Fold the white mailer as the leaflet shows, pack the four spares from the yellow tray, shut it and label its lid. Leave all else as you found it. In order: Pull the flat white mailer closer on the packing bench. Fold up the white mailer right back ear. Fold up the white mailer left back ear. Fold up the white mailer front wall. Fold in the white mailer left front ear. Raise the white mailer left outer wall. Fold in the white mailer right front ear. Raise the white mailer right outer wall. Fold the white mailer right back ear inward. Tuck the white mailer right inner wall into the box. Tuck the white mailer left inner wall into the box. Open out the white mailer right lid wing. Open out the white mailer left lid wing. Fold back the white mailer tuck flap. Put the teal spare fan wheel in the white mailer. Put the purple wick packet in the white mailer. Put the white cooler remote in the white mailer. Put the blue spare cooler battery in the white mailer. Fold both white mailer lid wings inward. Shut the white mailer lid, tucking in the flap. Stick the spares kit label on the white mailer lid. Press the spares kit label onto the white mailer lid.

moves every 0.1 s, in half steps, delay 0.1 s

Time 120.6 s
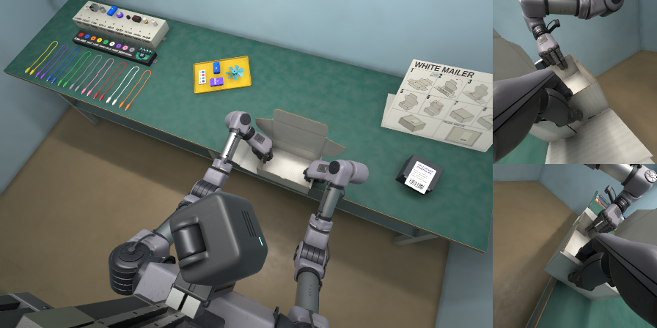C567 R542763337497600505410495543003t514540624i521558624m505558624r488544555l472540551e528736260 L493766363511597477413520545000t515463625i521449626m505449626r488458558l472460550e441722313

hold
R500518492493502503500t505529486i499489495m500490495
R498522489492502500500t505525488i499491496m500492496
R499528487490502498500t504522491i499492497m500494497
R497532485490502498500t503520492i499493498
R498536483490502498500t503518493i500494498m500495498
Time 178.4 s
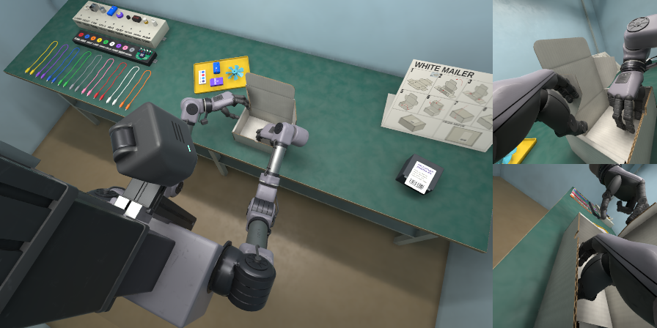C567 R495771387486598511419483556048t510517624i523579625m505580625r489540566l473538559e489736299 L471742411564577496429557458049t515485625i523420625m505422625r489460566l473462559e399742331

R503526497t499482499 L439488515502516517500i500501500
Rt501483500 L432484519502512519500
Rt503487500 L430478527502502519500
Rt504488500 L436478530502496519500
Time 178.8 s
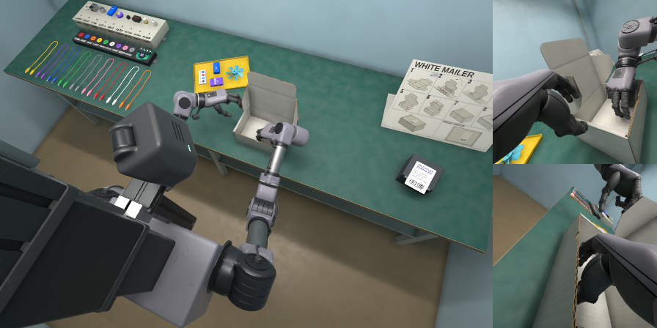C567 R496771388487598512419483556053t508511624i523579625m505580625r489540566l473538559e489735299 L461740414556583492421550465049t515485625i523421625m505421625r489460566l473462559e391739338

R500528490t505489500 L459486517
Rt506490500
Rt506491501
Rt507492501
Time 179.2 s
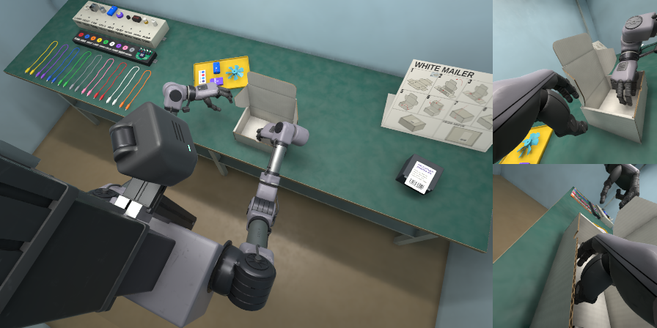C567 R496771388487598512419483555053t510511623i523579625m505580625r489540566l473538559e489735299 L452736418549587494418544464049t515485625i523421625m505421625r489460566l473462559e386736342

Rt508492501 L499502496
Rt508493501
Rt508493501 L497502493
Rt509493501
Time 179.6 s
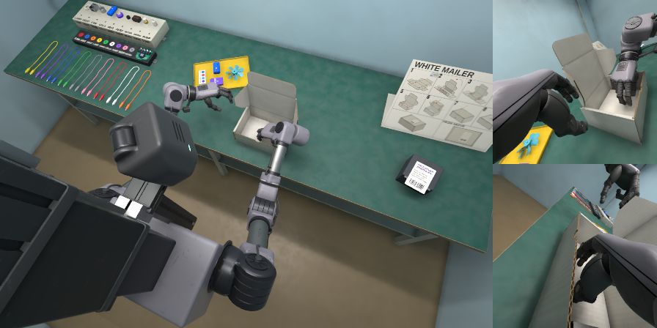C567 R497771388487598512418483555052t512512624i523579625m505580625r489540566l473538559e490735300 L452736418549587494418544464049t515485625i523421625m505421625r489460566l473462559e386736342

Rt509494501 L497504493
Rt509494501 L497504493
Rt510495501
hold
Rt510495501 L497474497498496489500
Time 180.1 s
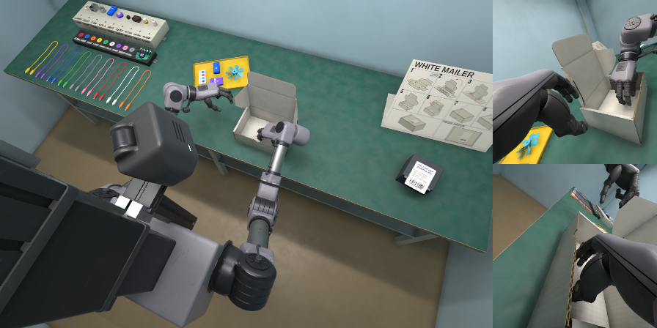C567 R497771388487598512418483555051t513513624i523579625m505580625r489540566l473538559e490735300 L453736418549587494418544464049t515485625i523421625m505421625r489460566l473462559e386736342

Rt510496501 L496436501500490475500
Rt510495501 L493410503501486467500
Rt511496501 L493404503500486463500
L495408503498486463500
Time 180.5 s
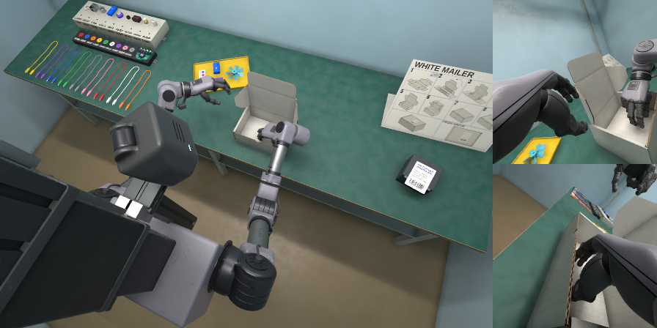C567 R497771388487598512418483555051t514514624i523579625m505580625r489540566l473538559e490735300 L453722419563577499429557459049t515485625i523421625m505421625r489460566l473462559e382736343

L495406503498486463500
L505410503502488464500
Rt511497501 L519422504506490466500
L542436506509494469500
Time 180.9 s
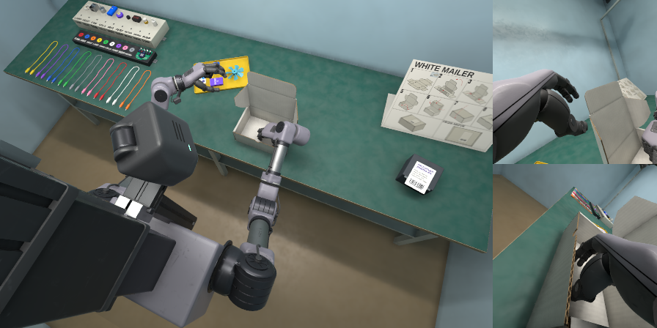C567 R497771388487598512418483555051t514514624i523579625m505580625r489540566l473538559e490735300 L454701421581558506450574454049t515485625i523421625m505420625r489460566l473462559e377735344

L564450509513496470500
L584462511516500473500
Rt512497501 L594474511520502476500
L598476512522502476500
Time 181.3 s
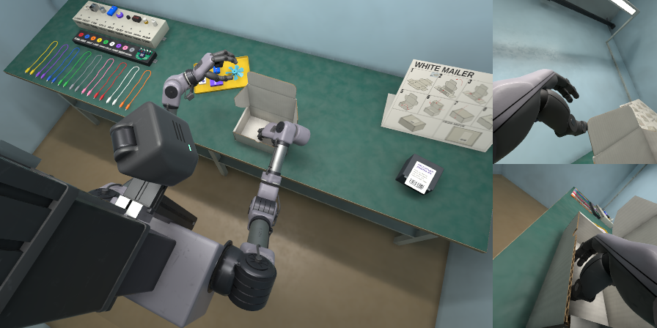C567 R497771388488598512418483555050t515515624i523579625m505580625r489540566l473538559e490735300 L470690425591540512467586462049t515485625i523421625m505420625r489460566l473462559e390734345

L598478512521502478500
L584488509519502482500
L564500507514502485500
Rt509496501 L536520504508500492500
